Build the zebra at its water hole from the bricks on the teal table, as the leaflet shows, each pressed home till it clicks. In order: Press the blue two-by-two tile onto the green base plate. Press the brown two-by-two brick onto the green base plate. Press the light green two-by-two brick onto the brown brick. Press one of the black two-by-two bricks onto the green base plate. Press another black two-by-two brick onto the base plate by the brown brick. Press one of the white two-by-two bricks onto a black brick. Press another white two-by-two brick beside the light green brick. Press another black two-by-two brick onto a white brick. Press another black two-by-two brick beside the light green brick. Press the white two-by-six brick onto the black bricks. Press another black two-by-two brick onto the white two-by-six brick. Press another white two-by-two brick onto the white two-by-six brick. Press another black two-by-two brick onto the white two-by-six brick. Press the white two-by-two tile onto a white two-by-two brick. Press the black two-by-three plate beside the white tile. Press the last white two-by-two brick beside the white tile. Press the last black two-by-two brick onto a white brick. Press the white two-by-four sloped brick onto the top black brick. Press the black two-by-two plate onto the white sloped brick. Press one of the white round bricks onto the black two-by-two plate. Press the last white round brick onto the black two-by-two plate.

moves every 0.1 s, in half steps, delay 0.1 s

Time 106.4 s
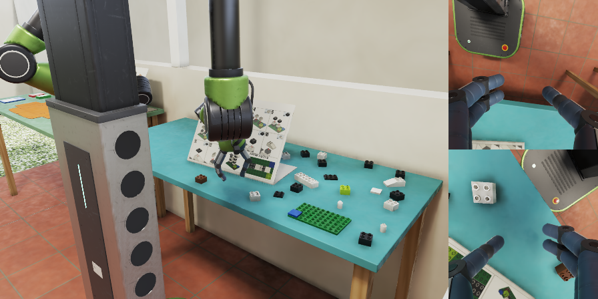C521 R502629530500600500404500471050t500466646i512533647m488533647e500555441 L418613543500600500422500562049t500534645i512467646m488467646e359528497

R421502566500450500500
R419502570500450500500
R418504573501452502500
R419508570501454502500
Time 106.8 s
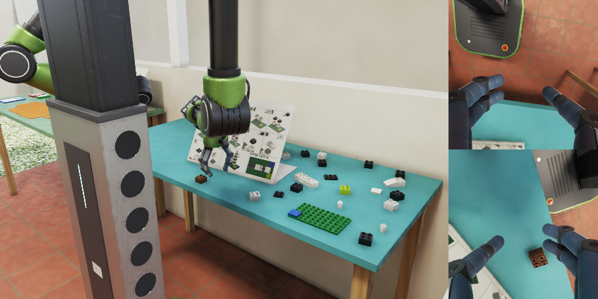C521 R488629542501600499417500444050t500466646i512533647m488533647e499555450 L418613543500600500422500562049t500534645i512467646m488467646e359528497

R423512565501458502500
R441518549503466501500
R462522533503476501500
R482518516
